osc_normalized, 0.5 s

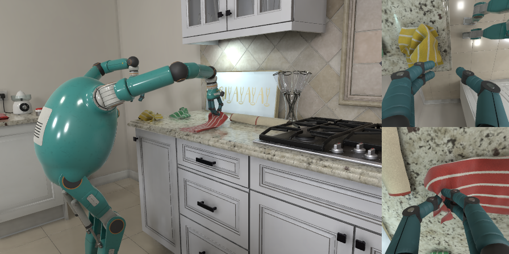R 652 -311 985, 20 -1 -98, -98 -7 -20, 0, tips 0 -11 145, 12 0 146, -12 -1 146. L 397 183 1058, 0 -1 -100, -100 8 0, 41, tips 0 30 145, 12 -28 147, -12 -29 146. Base. Camera -504 -1621 1242, 58 79 -19, 80 -60 -3

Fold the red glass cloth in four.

[-0.051, -0.002, 0.126, -0.003, 0.007, 0.000, 1.00, 0.000, 0.000, 0.000, 0.000, 0.000, 0.000, 0.000, 0.000, 0.000, 0.000, 0.000, 0.000, 0.000, 0.000, 0.000, 0.35, 0.000, 0.000, 0.000, 0.000, 0.000, 0.000, 0.000, 0.000, 0.000, 0.000, 0.000, 0.000]
